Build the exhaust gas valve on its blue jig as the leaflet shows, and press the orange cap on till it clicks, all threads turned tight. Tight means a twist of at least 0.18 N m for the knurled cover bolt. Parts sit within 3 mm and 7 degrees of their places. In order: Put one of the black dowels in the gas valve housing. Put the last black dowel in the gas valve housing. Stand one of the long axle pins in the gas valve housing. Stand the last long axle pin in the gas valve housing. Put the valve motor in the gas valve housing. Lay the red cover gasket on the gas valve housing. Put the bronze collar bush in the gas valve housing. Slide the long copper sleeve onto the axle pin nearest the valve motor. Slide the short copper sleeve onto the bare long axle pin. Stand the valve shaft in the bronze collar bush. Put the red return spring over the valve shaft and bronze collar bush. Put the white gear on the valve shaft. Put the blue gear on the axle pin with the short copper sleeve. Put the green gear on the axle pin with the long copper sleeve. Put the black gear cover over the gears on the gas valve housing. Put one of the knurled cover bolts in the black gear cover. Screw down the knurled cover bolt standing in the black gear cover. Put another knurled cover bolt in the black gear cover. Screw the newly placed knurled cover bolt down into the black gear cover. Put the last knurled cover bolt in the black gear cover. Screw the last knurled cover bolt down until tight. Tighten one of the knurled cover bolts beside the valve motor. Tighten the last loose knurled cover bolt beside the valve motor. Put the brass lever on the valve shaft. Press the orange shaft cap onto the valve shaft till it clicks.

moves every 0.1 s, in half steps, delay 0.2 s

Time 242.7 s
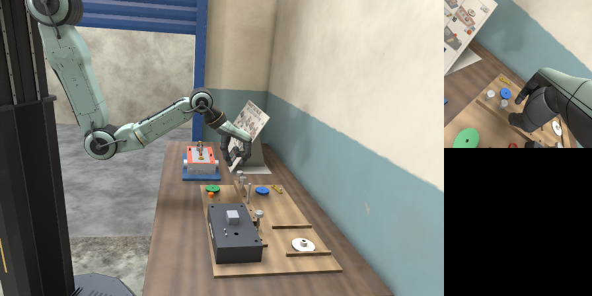C519 R522598495506600502598493521012t520535648i521578650m508553589r487548580e412580479

R533516433
R520518461
R509512484
hold
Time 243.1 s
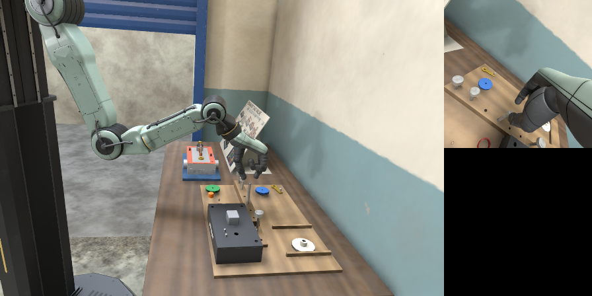C519 R532601476506600502598494521012t520535648i521578650m508553589r487548580e420577473

hold
hold
R496508511
R495516522501500498500t500504499i500496499m500500498r500500498
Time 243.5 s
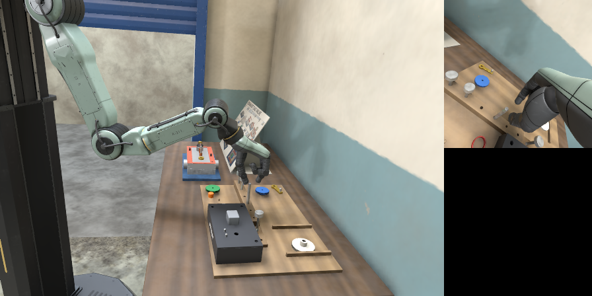C519 R533602474507600501598493520012t520535648i521578650m508553589r487548580e421577473

R495524520t499500500i499500500m499500500r500501500
R497530510t500503499i500497499m500500499r500500499
R499526502t501505499i501495499m500500496r500500496
R500518500t501505499r500500496
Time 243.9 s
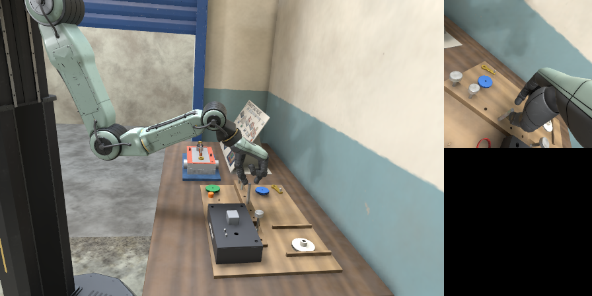C519 R532605477507600502598492520009t520537648i521576649m508553588r487548579e418578474

Rm500500496r500500496
Rt499494502i499506502m500499504r500500504
hold
Ri499505501
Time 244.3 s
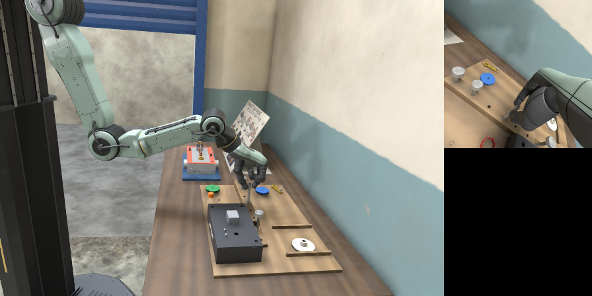C519 R532610477507600502598492520002t520541647i522571648m508553584r487549575e417578474

Rm500501502
hold
Rt500505500i500497500
Rt500507500i500495500
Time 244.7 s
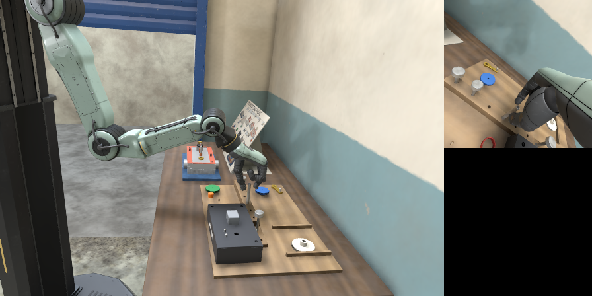C519 R532609477507600502598492520011t519535649i521578650m508552589r487549579e417578474

hold
Rt500506500i501495500
Rt500505500i501495500
Rt500505500i501495500
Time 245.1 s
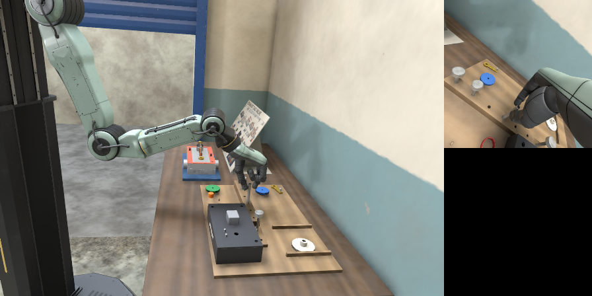C519 R532609477508600502598492520003t519541649i521573650m508552590r487549579e417578474

Rt500502500i500499500
Rt500505498i500496498m500500499
Rt501508497i501492497m500500496r500500497
Rt501510497i501490497
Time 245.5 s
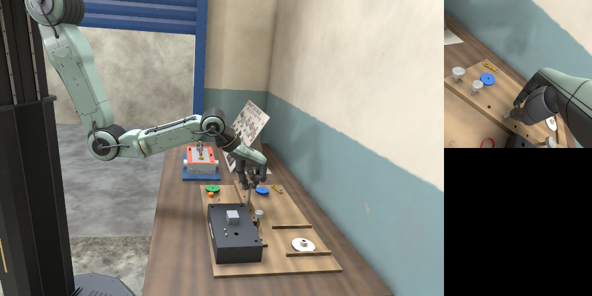C519 R532609477508600502598492520000t519544649i522571651m508553590r487549579e417578474

R500494500t501509497m500500496r500500496
R500478500m500500496r500500497
R500462500m500500496r500500497
R500456500m500500496r500500497
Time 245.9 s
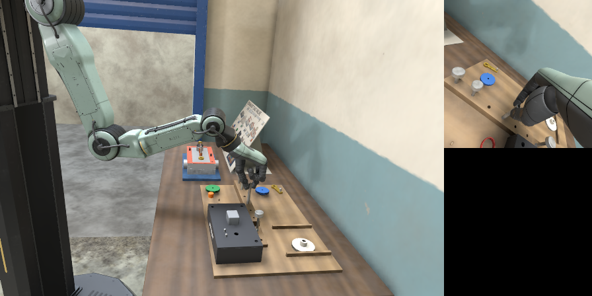C519 R532608477507600502598492520000t519545649i522569650m508553585r487549576e417578474

R497454505m500500496r500501497
R489454519m500500496r500501497
R476458539499498502500
R460464567499496502500t502510497m500501497r500501497
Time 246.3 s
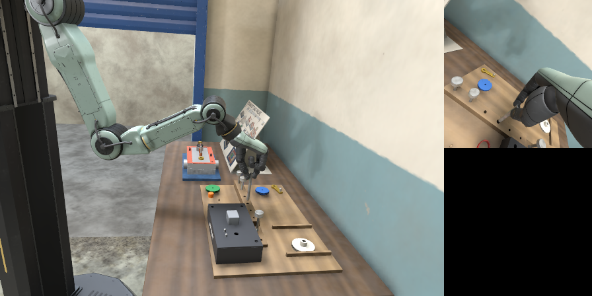C519 R532599478508600502598492520000t519545649i522569650m508553580r487549572e419577474

R448472590500494500500
R443480599500494500500
R442486600502494501500r500501499
R443488601502494501500
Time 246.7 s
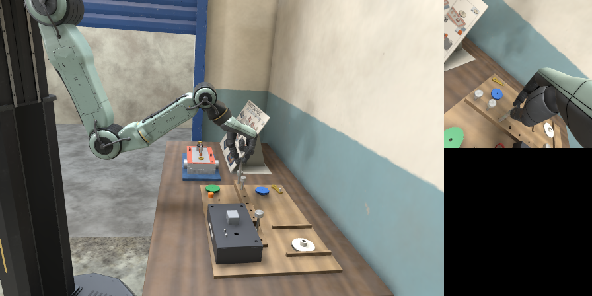C519 R522592494508600501597492523000t519545649i522569650m508554576r487550568e416579478

R443490601501494503500
R442490600501494503500
R442490600502494501500
R442488600502494501500
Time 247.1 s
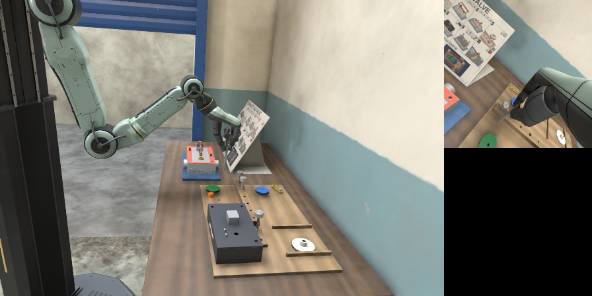C519 R510589516507600502596492527000t519545649i522569650m508554576r487551568e409580483

R442490600502494501500
R443494599
R446498596500496500500
R452506586500494500500
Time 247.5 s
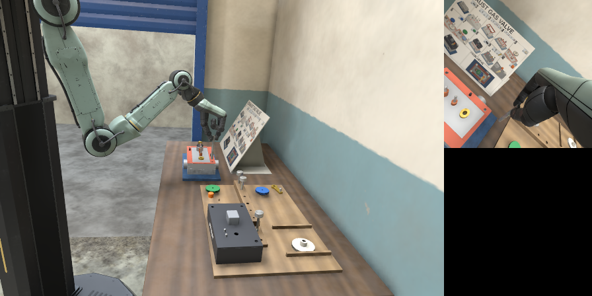C519 R497587538508600502595492531000t519545649i522569650m508554576r487551568e404581488

R461516565
R477526537501496503500
R490526517
R497516505
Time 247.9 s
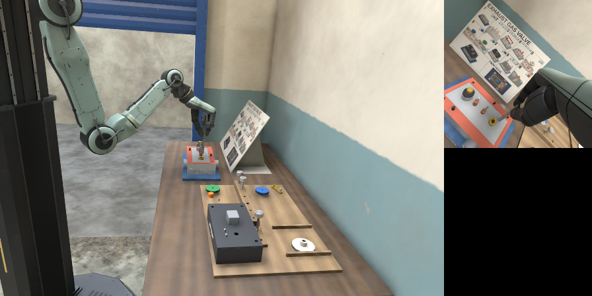C519 R488589555508600502594492533000t519545649i522569650m508554576r487551568e402581492

hold
R501498498503500499500
hold
hold
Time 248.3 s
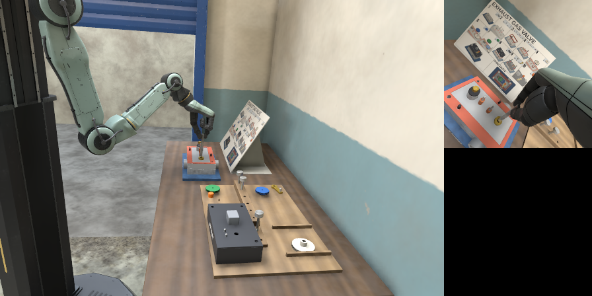C519 R487592557507600502594493534000t519545649i522569650m508554576r487551568e401581492

R497502498500500496500
R494506499501500494500
R494508499
R496508500502500497500
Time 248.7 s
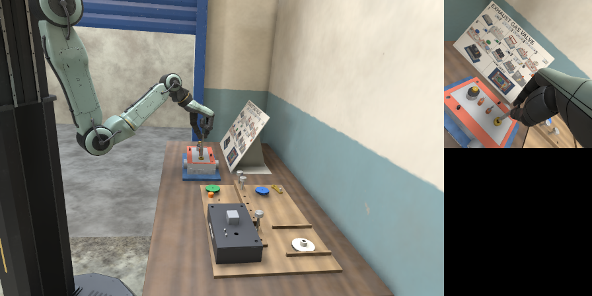C519 R487592556509600503594490534000t519545649i522569650m508554576r487551568e400581491

R498510499
R500508500
R500506500
R500502500
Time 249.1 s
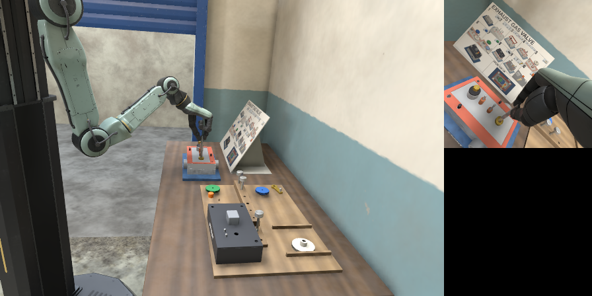C519 R486594556511599504593488534000t519545649i522569650m508554576r487551568e397582489

hold
hold
R500510500
R500522500
R500526500
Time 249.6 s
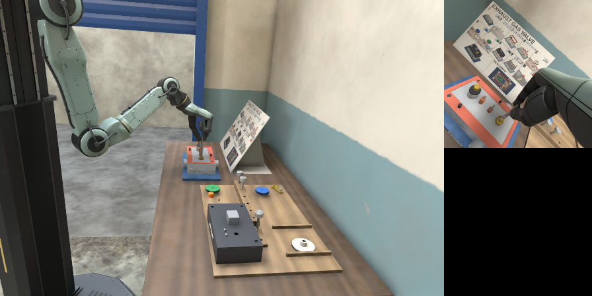C519 R486595556511599504593488534000t519545649i522569650m508554576r487551568e397582489

R498524499
R500518500
R500512500
hold
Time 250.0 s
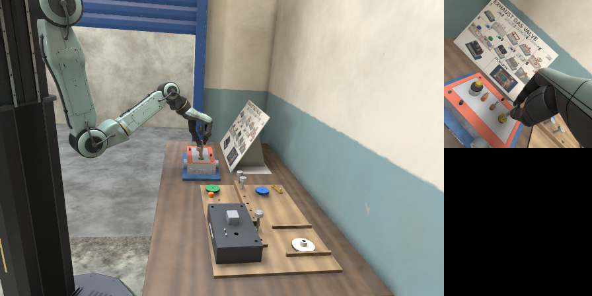C519 R486600556511599504593488534000t519545649i522569650m508554576r487551568e395582487

hold
R500500500
hold
Rt501507498i501494498
Rt500502499i500498499
Rt500499500i500501500
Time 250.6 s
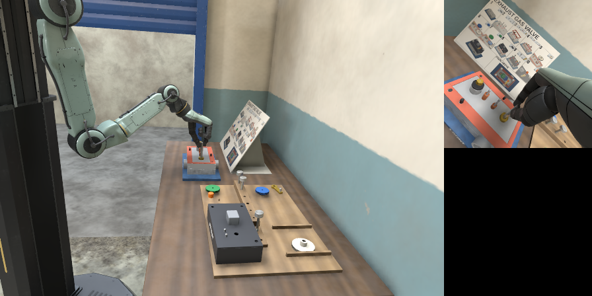C519 R486602556511599504593488534000t519545649i521569650m508554576r487551568e395583487

hold
Ri500501500
Rt500499500i500501500
Rt500497500i499503500
Rt500492500i499507500m500499503r500499503
R500496500t501490500i499509500m500497505r500498507
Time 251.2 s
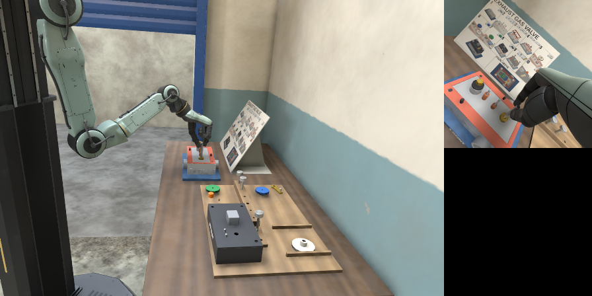C519 R486602556511599504593488534000t519543649i521571650m508554576r487551568e395583487

R500480500t501489500i499510500m500497506r500497508
R501462498t500492500m500500507r500499507
R504464489m500501506r500499505
R510480474499500502500t500498500r500500503
